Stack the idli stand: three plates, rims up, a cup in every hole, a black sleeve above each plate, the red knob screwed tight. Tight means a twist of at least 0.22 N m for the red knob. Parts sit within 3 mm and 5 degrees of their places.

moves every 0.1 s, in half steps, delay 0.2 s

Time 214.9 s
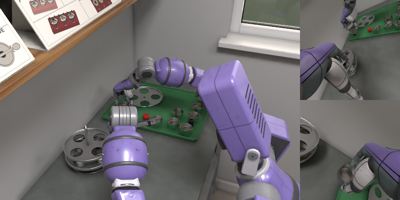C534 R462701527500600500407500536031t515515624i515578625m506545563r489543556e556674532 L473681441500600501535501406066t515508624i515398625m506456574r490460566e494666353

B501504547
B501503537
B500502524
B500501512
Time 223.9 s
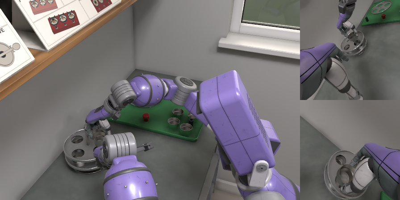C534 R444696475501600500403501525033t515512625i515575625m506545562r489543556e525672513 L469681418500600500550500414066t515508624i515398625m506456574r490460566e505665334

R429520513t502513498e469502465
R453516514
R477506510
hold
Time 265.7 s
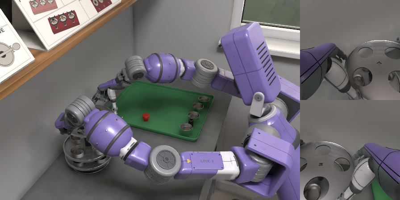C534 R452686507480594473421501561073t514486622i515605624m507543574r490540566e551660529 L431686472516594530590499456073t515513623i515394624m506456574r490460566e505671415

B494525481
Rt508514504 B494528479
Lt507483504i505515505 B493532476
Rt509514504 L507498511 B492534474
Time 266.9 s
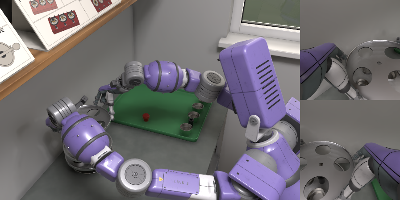C534 R452685503475594478436501577072t515487623i515606624m507543574r490540566e553660503 L424686473522594525578499437072t515512623i515393623m506456574r490460566e484671402

Ri506485504 Li505518505 B493529478
B494526480
B495522483
R494500488t508515504i505485504 B496518486
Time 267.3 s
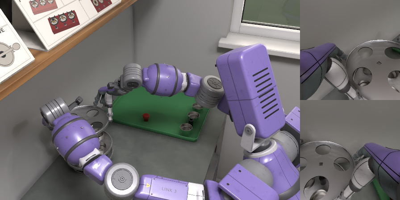C534 R451686501473594480442501581072t515487623i516606623m507543574r490540566e552660495 L421686474524594524574499432072t515512623i515393623m506456574r490460566e476671399

B496513490
Li506519505 B497509493
hold
hold
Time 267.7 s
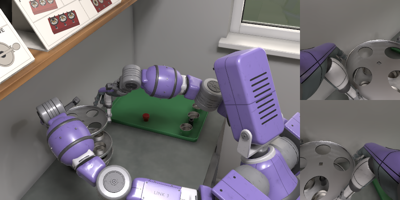C534 R451686500473594481444501583072t515487623i516606623m507543574r490540566e552660491 L420686474524594523571499430072t515512623i515393623m506456574r490460566e473671397

Lt508485504
Rt508515504 Li505519505
hold
Li505519505
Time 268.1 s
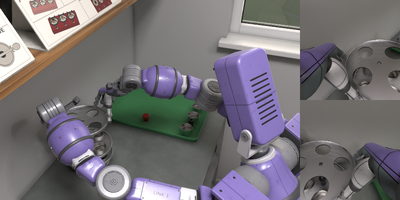C534 R451686501473594481444501583072t515487623i516606623m507543574r490540566e552660491 L420686475524594523571499430073t515512623i515394623m506456574r490460566e473671397

hold
Li505520505
Rt509515504i504485504
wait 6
Rt509516504 Lt507484504i505521505
hold
hold
hold
hold
hold
R494502488499498502500 L514498508
R497506488t509515503 L517502508
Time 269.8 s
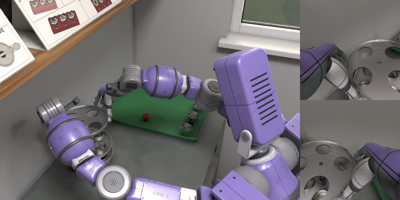C534 R451686501473594480444501583072t515488623i515607623m507543574r490540566e552660491 L420686474524594523571499430072t515512623i515394624m506456574r490460566e473671397

R500508487t510515503 L518504509500504500500
R500508487498498503500 L518504509
R500510487 L517504508500504500500
R497510488 L517506508
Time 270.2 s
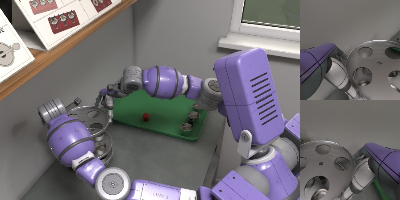C534 R452687500472594480444501583072t515488623i515607623m507543574r490540566e553660494 L421687474524594523572499430072t515512623i515394624m506456574r490460566e472672395

R496510489 L515508510500504500500
R494510488t510515504 L514508508i505520505
R494510488 L513508510
R493510489 L513508510t507485504i505519505
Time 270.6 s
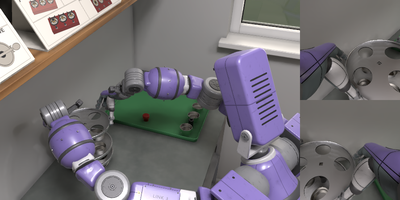C534 R453689500472594479444501583072t515488623i515606623m507543574r490540566e554661496 L422689474523595522572499430072t515512623i515394624m506456574r490460566e472673394

R493510489 L511508509
R494510488 L511508509
R494510488t511515504 L511508509
R493510489 L513508510i505519505
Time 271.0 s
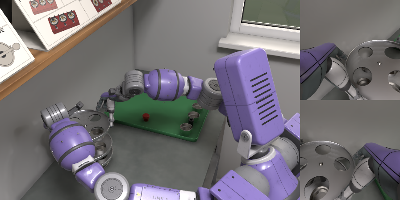C534 R453692500472594479444501583072t515488623i515606623m507543574r490540566e554662497 L422691474523595522572499430072t515512623i515393623m506456574r490460566e472674393

R493510489i504485504 L513508510
R494510488 L513508510t508486503
R494508488 L513506510
hold
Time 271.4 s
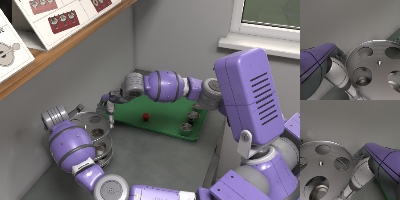C534 R453694500472594479444501583072t515487623i515606623m507543574r490540566e555664498 L422694474523595522572499430072t515512623i515394623m506456574r490460566e472676392

R493500489
Lt508487503
hold
Lt508487504i505518505
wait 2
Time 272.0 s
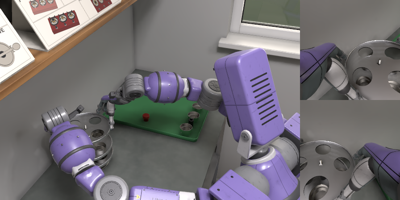C534 R453694500472594479444502583072t515487623i515606623m507543574r490540566e555664498 L422694474523595522572499430073t515512623i515394623m506456574r490460566e471676392

hold
R493502489 L513500510
R493514489 L513514510
R493530489 L511528511
R493536489t511514503 L510534510
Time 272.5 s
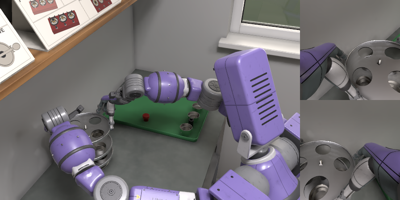C534 R453696500472594479444501583072t515487623i515606623m507543574r490540566e555664498 L422695474523595522572499430072t515512623i515393623m506456574r490460566e471677392

R493530489t509517503i503482505 L511530509t505489503i503512504
R493526489t509518503i504481505 L511524509t502490503i501509503m500500499r500500498
R493518489t503508502i501486504 L513518510t500488503i500511503m500500497r500500497
R493510489499498502500t501509503i501485504m500500497r500500498 L511510509t502489503
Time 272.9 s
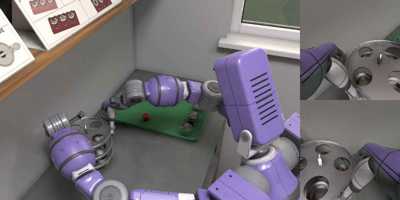C534 R453702500472594479444501583072t515488623i515606623m507543574r490540566e555668500 L422701474524595522571499430073t515512623i515393623m506456574r490460566e471680390

Rt502506502i501488503r500500497 Lt504489503i504511504m500500497r500500497
Rt503506502i503491503m500500497 L508500506502502501500m500500497r500500497
Rt503508503i503489503m500500497r500500497
Rt504511504i503486504m500500497r500500497 Li504511504m500500497r500500497
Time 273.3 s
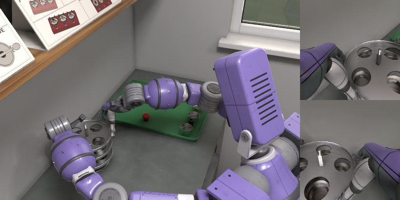C534 R452704500471594479444501583073t512486622i512605623m507543571r490540564e555669500 L422703474524595522571499430072t511511623i512393623m506456571r490460563e471681390

R498500493500496500500t504507502i503490503m500500498r500500498 L505500507500504500500t504492503i503508503
R502500497500488500500t501502501i501497501m500500501r500500501 L500500503500512500500t501497501i501502501m500500501r500500501
R508502503499478502500t500499500i500501500m500500502r500500502e517500524 L495500496501522498500t500501500i500499500
R514502508499474502500t499497499i500502499 L487500490501526498500
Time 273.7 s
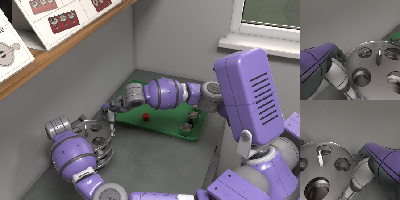C534 R453704500471594479443501582072t512487622i512605623m507544569r490540561e556669501 L422703474523595522570499429072t511512623i512394623m506456568r490460559e471681391

R519500515500476500500t499496498i501502499 L483500486500524500500t499503499
R519500515498484499500t500496498i501502499 L483500486499516502500
R516498515t501498499i502503499m500500501r500500501 L484498488t501502499i501500500m500500502r500500502
R514496511500500500500t501501501i502500501m500500503r500500502 L487494487t503500500i502500500m500500503r500500503
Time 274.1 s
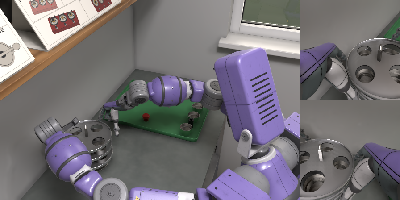C534 R456704502475593475430501572075t512485622i512607622m507544570r490540563e560669507 L419703472527595518558499418073t511513622i512394623m506456570r490460561e471680396

R511490509t502507503i502495503r500500503 L489488489t504496502i503503501m500500504r500500504
R508474506i502494503 L494472495t503493503i502503502
R508460506t502505502i501490503m500500501 L503458502t502489503i501507502m500500499r500500499
R531458522501504498500t501507501i501487501r500500501 L520450513499504502500t500498501i500498500m500500501r500500501
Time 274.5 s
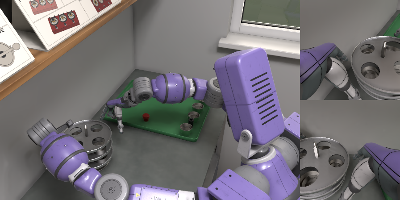C534 R458702504475593474430501571072t514487623i514606623m507543573r490540565e562668509 L417701470527595518557499418069t514512623i515400625m506456573r490460565e472677398

R556468542501508498500t500511501i500488501 L536452523500510503500
R577490558501510498500t500513500i500493499e571484553 L553466534499514504500
R583510560500510497500t500511500i500499499 L559482538498514506500
R586518559500512497500t500504500i500497500 L560490537499514507500e499498489
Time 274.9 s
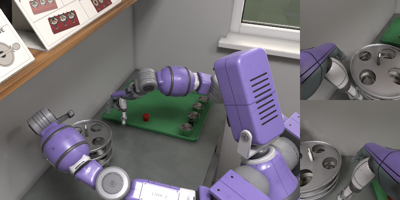C534 R467695511474594476433501574054t515498625i515591626m507543574r490540566e572665516 L422692473526595517553500415065t515508624i515400626m506456574r490460566e472674400

R586520559501512498500t500501500i500499500 L560490537501514506500e500496490
R584520561502510497500t500505500i500494500m500500499r500500499 L560490537499514504500
R584520561501510496500t500501500i500499500m500500501r499500500 L560492537499516504500
R586518562500512497500t500502500i500498500r499500500 L562490538501516506500
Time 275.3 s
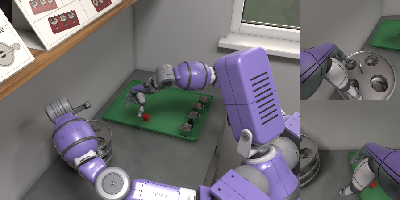C534 R485699524473594479439501579046t515505625i515588626m507543574r490540566e589666527 L435689481523596513544502410065t515508624i515400626m506456574r490460566e472673399

R586518559500512497500i500501500r500500501e580510522 L562492538501516506500
R586518562502510497500r501500500e579506516 L563492537499516504500
R584518561502510497500 L563490534499514504500
R584520561501512498500 L564492532499514504500
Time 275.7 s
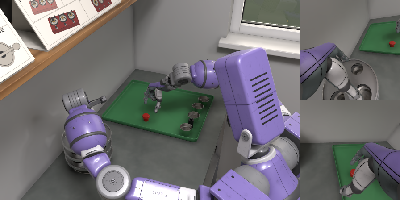C534 R503702537473595482446501584043t515507625i515586626m507543575r490540566e607669532 L448687490520597510533503406065t515508624i515400626m506456574r490460566e473673402

R584520561500512497500 L565492531499516504500e506490515
R584520561500512497500 L565492528499516507500
R586518559502510497500 L566492526501514506500
R586518559502510497500e567510492 L567494525499514504500
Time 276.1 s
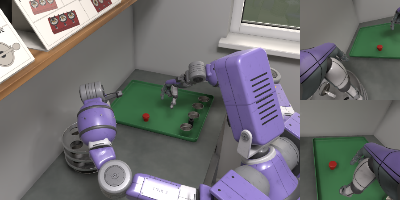C534 R521707551473595485454501589043t515507625i515586626m507543575r490540566e623673533 L461685496517598507522503402065t515508624i515400626m506456574r490460566e474671405

R586518562501512498500 L568494523499516504500
R583518560501512498500 L568494523501516506500
R583520560501512496500 L568494520501516506500
R584518561502512497500 L569494519498516506500
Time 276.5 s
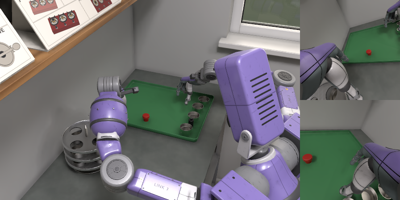C534 R540711565473596488461501592043t515507625i515586626m507543575r490540566e637676532 L475684502514599505511503401065t515508624i515400626m506456574r490460566e475671410

R583518560501510498500 L569494516498514506500e511482519
R580518557501510498500 L570496514499514504500e511482519
R572516551501510498500e534504486 L571496513499514504500e511490521
R558514540501508498500 L570496511499514504500
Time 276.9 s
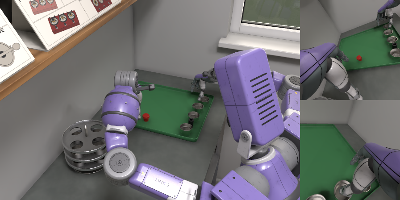C534 R557715578474596491469500595043t515507625i515586626m507543575r490540566e648680528 L490683506509600503499503400065t515508624i515400626m506456574r490460566e477668414

R544510532501506498500 L573496511501516506500
R523506516 L571496510501516506500
L570496511498516506500
L570496511498514506500
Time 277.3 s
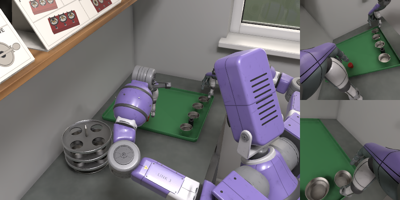C534 R569717586475597493474500596043t515507625i515586626m507543575r490540566e652681526 L506682508505600502488503401065t515508624i515400626m506456574r490460566e480666420

L567496512499514504500
L557496509499512504500
L543498506500510503500e515484517
L525500504e508490509
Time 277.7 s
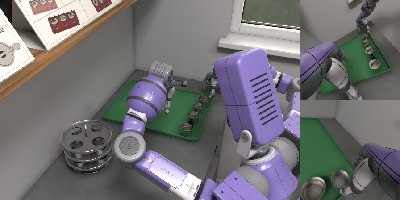C534 R569717586475597493474500596043t515507625i515586626m507543575r490540566e652681526 L520681511501600500477501403065t515508624i515400626m506456574r490460566e484664427

hold
L501500498500500500500
hold
R499502502500502500500
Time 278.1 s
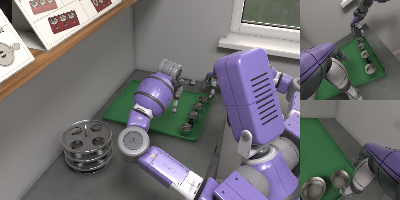C534 R569717586475597493474500596043t515507625i515586626m507543575r490540566e652680526 L524681512500600500474500403065t515508624i515400626m506456574r490460566e485663428

R492514497500504500500
R487530495500504500500 L499500502
R485536493
R487536495500502500500t500502500i500498500
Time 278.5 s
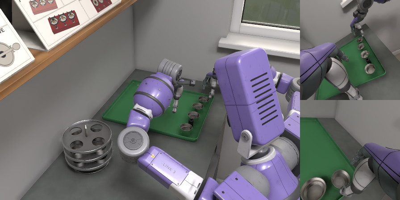C534 R568719586475597494476500597043t515507625i515586625m507543575r490540566e651681527 L525681511500600500474500403065t515508624i515400626m506456574r490460566e485663428

R492532497t500507500i500492500
R497528500t500511500i500489500
R500516500t500511500i500489500
Rt500504500i500495500
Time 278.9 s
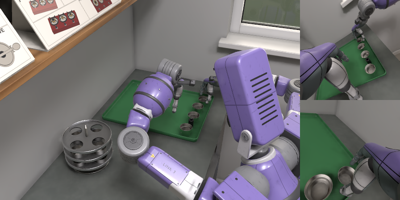C534 R565727585475597494477500597036t515511625i515582626m507543575r490540566e650682527 L524681512500600500474500403065t515508624i515400626m506456574r490460566e485663428

Rt500501500m500500499
Rt501505499i501492499m500500497r500500498
Rt501509499i502488498r500500497
Rm500500497
Rt500513498i501487498m500500497r500500497
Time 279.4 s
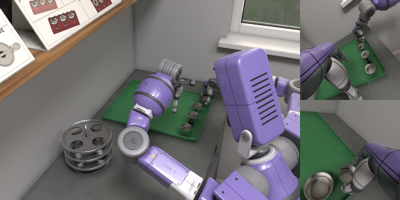C534 R566728585475597494477500597031t515514625i515577625m507543572r490540564e650683527 L524681512500600500474500403065t515508624i515400626m506456574r490460566e485663428

Rm500500497r500500497
R500498500m500500497
R499482502t500512499m500500497r500500497
R499460502
R502434501m500500497r500501497
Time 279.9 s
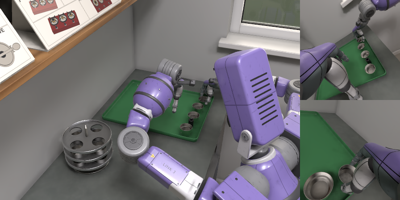C534 R566727585475597494477500597031t515514624i515577625m507544568r490540560e650682527 L524681512500600500474500403065t515508624i515400626m506456574r490460566e485663428

R503416502
R506404505500496500500t501513498m500500497
R511400509500492500500m500501498r499501499e489470501
R517408511498492499500e489468501
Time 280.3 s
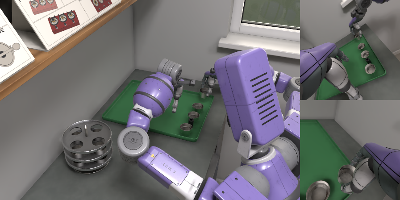C534 R566710586475597494476500597031t515514624i515577625m507544565r490541557e649679528 L524681512500600500474500403065t515508624i515400626m506456574r490460566e485663428

R517414511500494500500
R514434508500494500500t500512499m500501499r500501499
R508458506
R505478504
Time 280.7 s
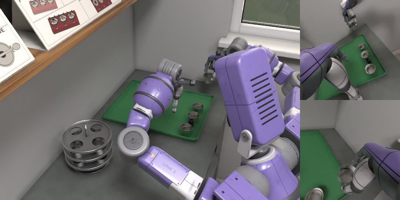C534 R570692587475597492471500596032t515514624i515577625m507545563r490542557e647673528 L525681511500600500474500403065t515508624i515400626m506456574r490460566e485663428

hold
R500500500
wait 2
B500500506
B500501516
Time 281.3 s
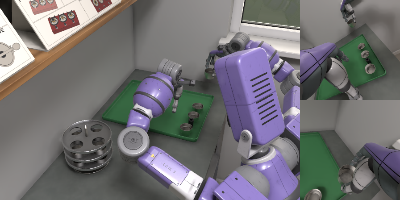C534 R570689588475597492470500595032t515514624i515577625m507545562r490543556e646673528 L524681512500600500474500403065t515508624i515400626m506456574r490460566e485663428

B500501527
B500502537
B501503548
B501503557
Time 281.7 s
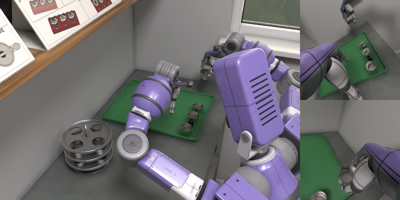C534 R560689586476597491465500594032t515514624i515577625m507545562r490543556e637673531 L519681507500600500480500402065t515508624i515400626m506456574r490460566e484663419

B501503563
B500504569
Rt501513499 B500504574
B500504577
